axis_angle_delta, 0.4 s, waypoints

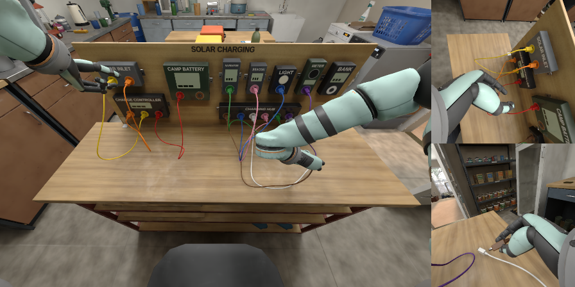R 410 -321 112, 51 -60 -61, -76 -65 0, 0, tips 0 32 102, 15 41 104, 6 37 54. L 500 261 332, 70 -55 -46, -1 -64 77, 10, tips 13 -23 104, 13 -56 105, 5 -36 62. Base. Head 0 42. Camera 139 0 507, 65 0 -76, 0 -100 0

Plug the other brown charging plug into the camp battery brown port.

right position: 2.8 2.3 -6.6; rotation: 0.47 0.22 0.86 0.1; thumb: 1.6 2.4 -1.0; index: 0.3 -2.2 -1.3; middle: 0.0 0.0 0.0
left position: 0.2 0.1 -0.1; rotation: -0.82 0.57 -0.09 0.1; gripper: 1.0; thumb: 0.0 0.0 0.0; index: 0.0 0.0 0.0; middle: 0.0 0.0 0.0
base: 0.0 0.0 0.0
